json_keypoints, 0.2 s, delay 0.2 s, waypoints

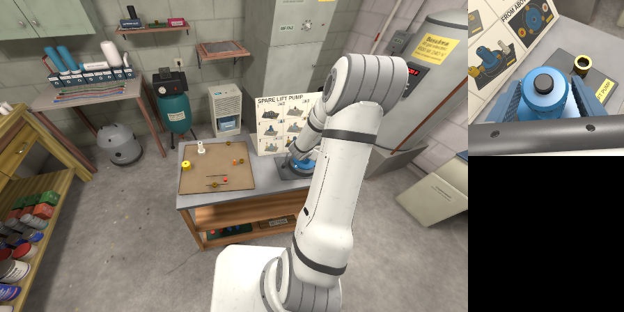R 606 -181 125, 59 -48 -64, -63 -78 0, 62. Base. Camera 4 154 730, 67 4 -74, 6 -100 0
{"arm": {"points": [534.6, -122.5, 202.5, 631.9, -148.6, 125.3, 579.9, -212.5, 125.4]}, "base": [0.0, 0.0, 0.000]}

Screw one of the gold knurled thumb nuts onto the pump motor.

{"arm": {"points": [535.5, -101.3, 269.3, 632.5, -127.7, 191.9, 580.2, -191.4, 191.9]}}
